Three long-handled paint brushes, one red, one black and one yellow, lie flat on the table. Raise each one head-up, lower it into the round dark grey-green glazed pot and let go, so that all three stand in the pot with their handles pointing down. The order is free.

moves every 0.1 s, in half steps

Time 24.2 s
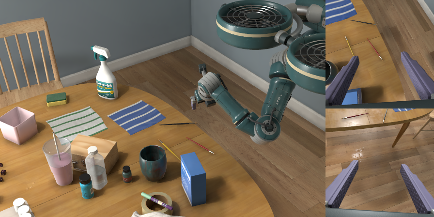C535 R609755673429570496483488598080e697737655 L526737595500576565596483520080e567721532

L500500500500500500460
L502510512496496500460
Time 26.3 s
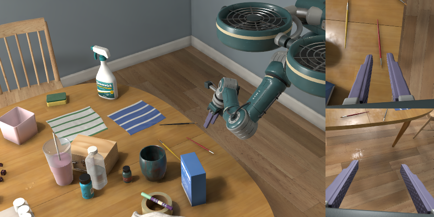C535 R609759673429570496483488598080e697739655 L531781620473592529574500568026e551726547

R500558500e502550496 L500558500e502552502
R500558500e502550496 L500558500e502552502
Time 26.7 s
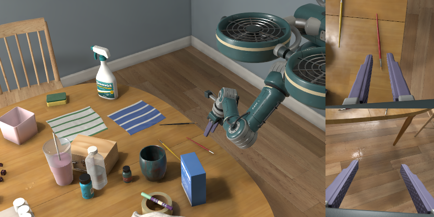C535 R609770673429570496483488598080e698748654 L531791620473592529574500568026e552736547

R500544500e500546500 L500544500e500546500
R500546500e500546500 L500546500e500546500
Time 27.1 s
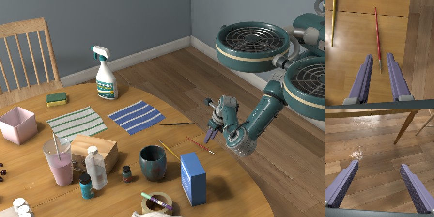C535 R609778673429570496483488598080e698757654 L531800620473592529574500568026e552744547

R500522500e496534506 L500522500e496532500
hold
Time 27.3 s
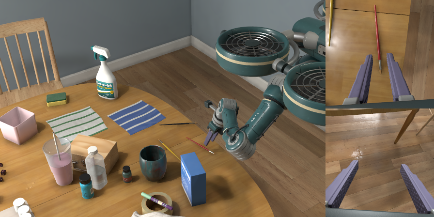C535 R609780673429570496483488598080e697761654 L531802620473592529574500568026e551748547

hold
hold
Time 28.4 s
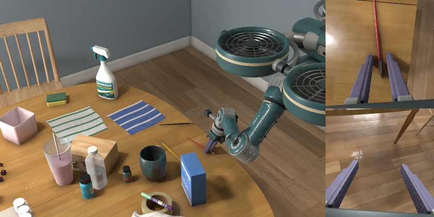C535 R609780673429570496483488598080e697761655 L531812619474592529574500568020e555752547

hold
hold
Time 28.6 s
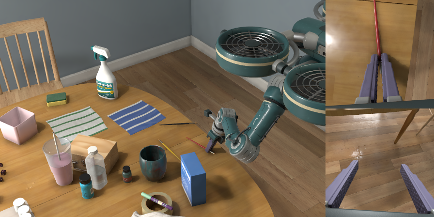C535 R609780673429570496483488598080e697761655 L531812619474592529574500568006e555752547

hold
L498476500
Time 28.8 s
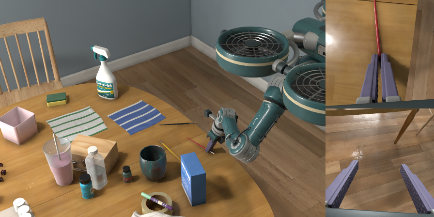C535 R609780673429570496483488598080e697761655 L531812619474592529574500568005e555752547

L496448498498502500500
L488414492492508504500
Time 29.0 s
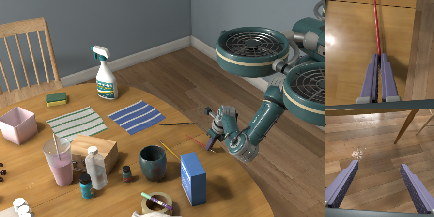C535 R609780673429570496483488598080e697761655 L530808619474592528574500567005e553750547

L480392487484518510500
L467380477472530519500
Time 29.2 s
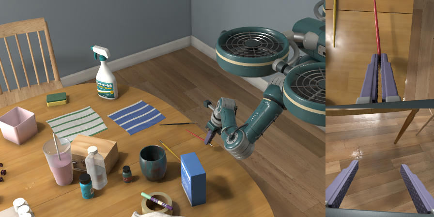C535 R609780673429570496483488598080e697761655 L529798618472592526577505564005e549745547

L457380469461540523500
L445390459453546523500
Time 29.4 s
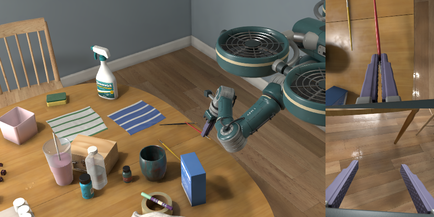C535 R609780673429570496483488598080e697761655 L525787615468593519583518552005e543737549

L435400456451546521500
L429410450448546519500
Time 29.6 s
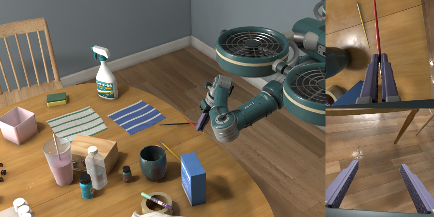C535 R609780673429570496483488598080e697761655 L519777611463593509588531535005e538729551

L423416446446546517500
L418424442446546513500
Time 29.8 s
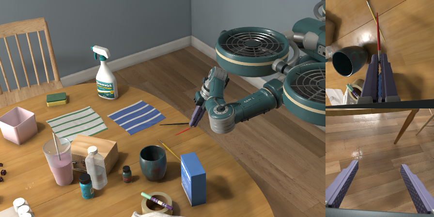C535 R609780673429570496483488598080e697761655 L514771608460592502590539520004e536721552

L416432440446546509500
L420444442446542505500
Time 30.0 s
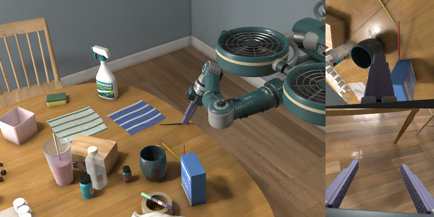C535 R609780673429570496483488598080e697761655 L506764602456589492590544500000e535717552

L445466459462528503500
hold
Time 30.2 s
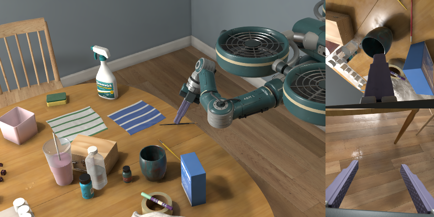C535 R609780673429570496483488598080e697761655 L497758596453586483587543478000e535718553

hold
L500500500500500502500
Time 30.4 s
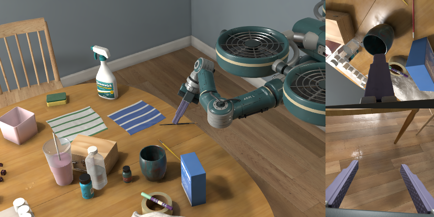C535 R609780673429570496483488598080e697761655 L497758596452586482587543476000e535718553

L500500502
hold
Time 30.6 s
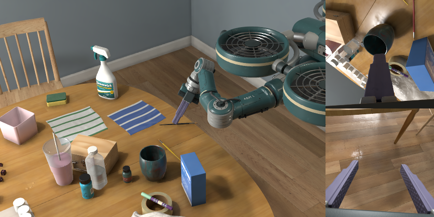C535 R609780673429570496483488598080e697761655 L497758596452586482587544476000e535718553

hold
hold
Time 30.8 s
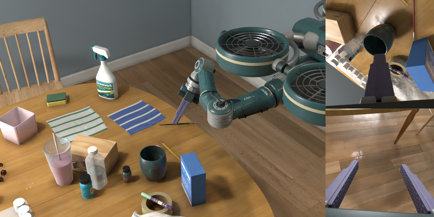C535 R609780673429570496483488598080e697761655 L497758596452586482587544476000e535719553

L504522488500498492526
L509548476500494482500
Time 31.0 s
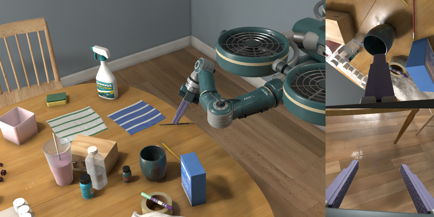C535 R609780673429570496483488598080e697761655 L497759596453586482587543476000e535718553

L517580462497490472500
L521600457497488464500
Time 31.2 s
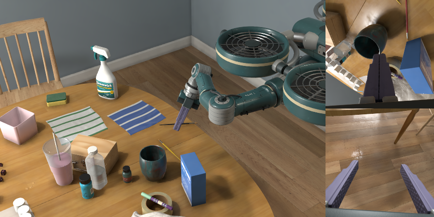C535 R609780673429570496483488598080e697761655 L499766592461590479591535478004e535712550

L521612457497486462500
L519614460499488462500
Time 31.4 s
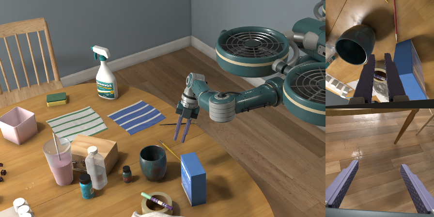C535 R609780673429570496483488598080e697761655 L500776588474594477596523482022e536712550

L517616466499488464500
L515612472497490468500
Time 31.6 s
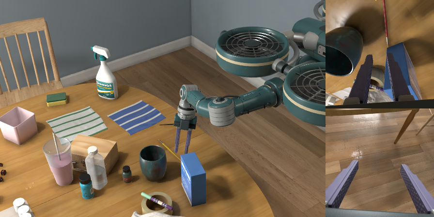C535 R609780673429570496483488598080e697761655 L502787584486596476598511486026e536717551

L514598482497492478500
L508576490498496488500
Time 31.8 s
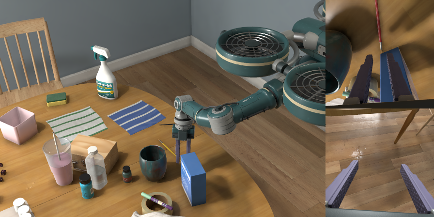C535 R609780673429570496483488598080e697761655 L504798582496597474599501490026e536726553

L500542496
L498518500
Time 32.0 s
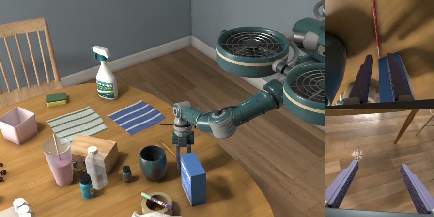C535 R609780673429570496483488598080e697761655 L504803581498596474600499490026e537730554

hold
hold
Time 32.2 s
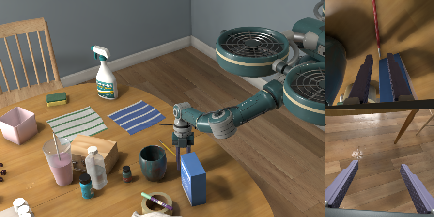C535 R609780673429570496483488598080e697761655 L504803581498597474600500490026e537730554

hold
L500524498
L498548496502502502500
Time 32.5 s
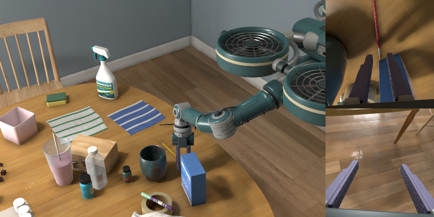C535 R609780673429570496483488598080e697761655 L504804581498597474600500490026e537731554

L500554496
L500540498500502500474
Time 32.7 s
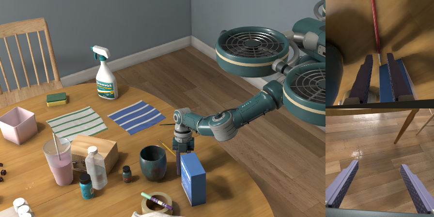C535 R609780673429570496483488598080e697761655 L504810581497597475599500489026e538733555

L498522500500500500500
hold
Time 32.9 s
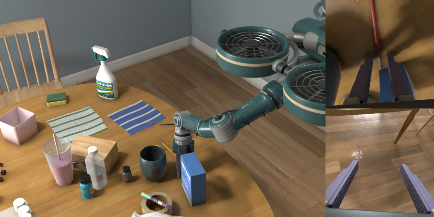C535 R609780673429570496483488598080e697761655 L504813581497597474599500489026e538735556

L500504500
hold
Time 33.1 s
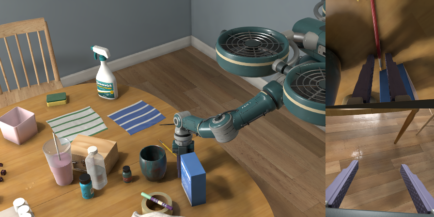C535 R609780673429570496483488598080e697761655 L504813581497597475599500489016e538735556

hold
hold
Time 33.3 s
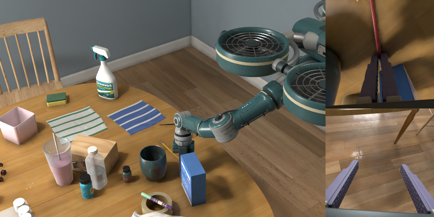C535 R609780673429570496483488598080e697761655 L504813581497597475599500489006e538735556

hold
hold
hold
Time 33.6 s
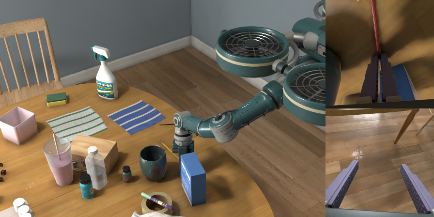C535 R609780673429570496483488598080e697761655 L503813581497597475599500489005e538735556

L500476502
L498446504498502502500
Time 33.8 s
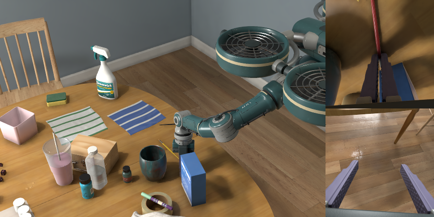C535 R609780673429570496483488598080e697761655 L504810581497597475599501489005e538735555

L488402504492508508500
L480374503482516514500
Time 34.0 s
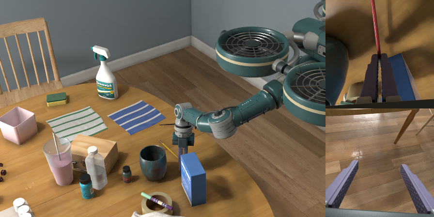C535 R609780673429570496483488598080e697761655 L502800582492596472599504486005e537730554

L468358499471526523500
L460362493463530529500
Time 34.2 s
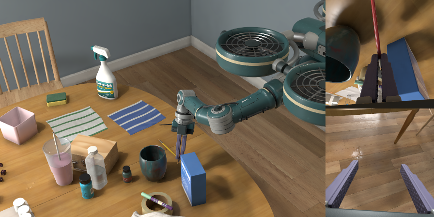C535 R609780673429570496483488598080e697761655 L499787582482592464597510476005e535725554

L456384489461530529500
L458410489465524525500
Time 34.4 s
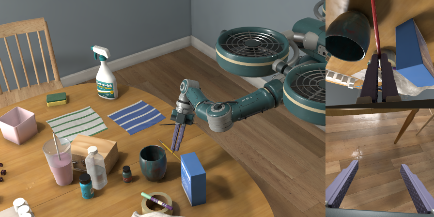C535 R609780673429570496483488598080e697761655 L495776580470584456593515466005e535724555

L460428489467522521500e492494518
L460434491469522521500e490478516
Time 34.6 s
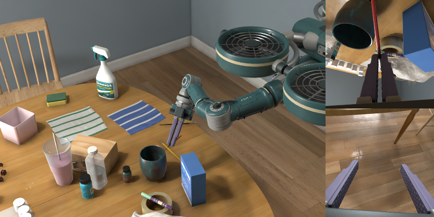C535 R609780673429570496483488598080e697761655 L491770580461577450589517457005e534724557

L456438489467522521500e490468512
L454442487467520521500e490470514
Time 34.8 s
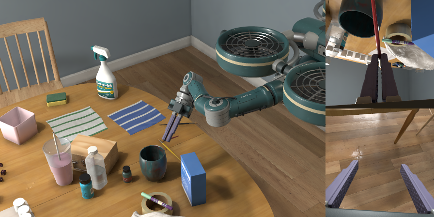C535 R609780673429570496483488598080e697761655 L487764579452569445584518449005e533721559

L452444485465520521500e492474512
L446444483457522523500e494484512
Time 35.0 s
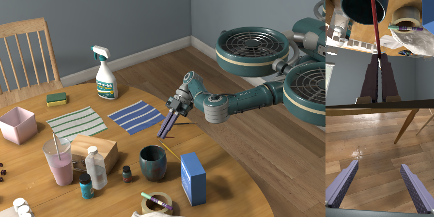C535 R609780673429570496483488598080e697761655 L482759577444558441580517442005e532718560

L436442482445526527500
L438450486445522527500
